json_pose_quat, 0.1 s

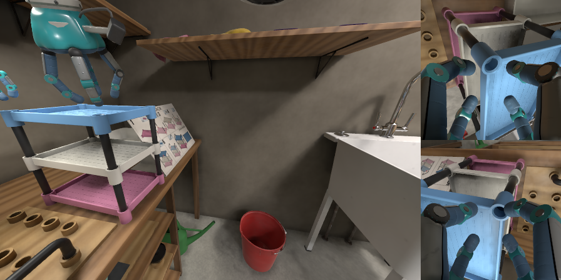R 523 74 340, 32 -6 -94, -20 97 -13, 44, tips 0 -29 123, 29 0 123, 0 29 124, -29 0 123. L 671 321 326, 29 -40 -87, 95 25 20, 50, tips 0 32 123, 31 0 123, 0 -32 124, -32 0 123. Base. Head -21 20. Camera 164 -33 348, 88 -34 -34, -36 -93 0
{"right": {"position": [0.523, 0.074, 0.340], "rotation": [0.160, -0.108, 0.980, -0.047], "gripper": 0.044, "thumb": [0.000, -0.029, 0.123], "index": [0.029, 0.000, 0.123], "middle": [0.000, 0.029, 0.124], "ring": [-0.029, 0.000, 0.123]}, "left": {"position": [0.671, 0.321, 0.326], "rotation": [0.248, 0.609, 0.751, -0.068], "gripper": 0.050, "thumb": [0.000, 0.032, 0.123], "index": [0.031, 0.000, 0.123], "middle": [0.000, -0.032, 0.124], "ring": [-0.032, 0.000, 0.123]}, "base": [0.000, 0.000, 0.000], "head": [-0.367, 0.343]}

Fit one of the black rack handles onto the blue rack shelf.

{"right": {"position": [0.518, 0.059, 0.346], "rotation": [0.156, -0.127, 0.978, -0.051], "gripper": 0.045, "thumb": [0.000, -0.030, 0.123], "middle": [0.000, 0.029, 0.123]}, "left": {"position": [0.648, 0.322, 0.322], "rotation": [0.258, 0.591, 0.763, -0.049], "thumb": [0.000, 0.031, 0.123]}, "head": [-0.365, 0.343]}
